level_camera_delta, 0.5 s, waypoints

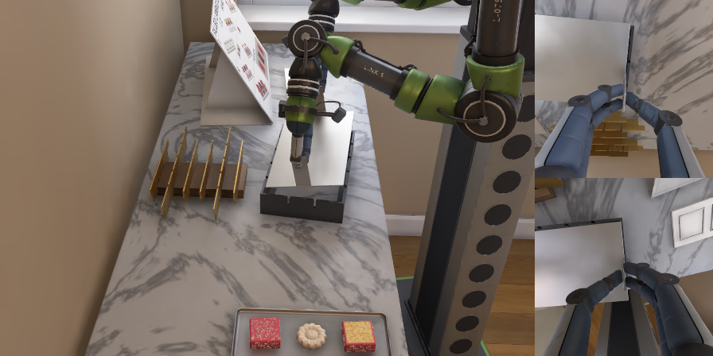R 115 710 1314, -1 100 6, 19 -6 98, 0, tips 0 -7 144, 12 6 146, -12 7 146. L 63 725 1045, 0 100 6, -20 5 -98, 0, tips 0 7 144, 12 -6 146, -12 -6 146. Base. Camera 1725, 0 59 80, 100 0 0

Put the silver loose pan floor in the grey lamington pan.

R496515497499500498500t500528482i500476486m500476487 L496515497499500498501t500473483i500523487m500521489 B500500500
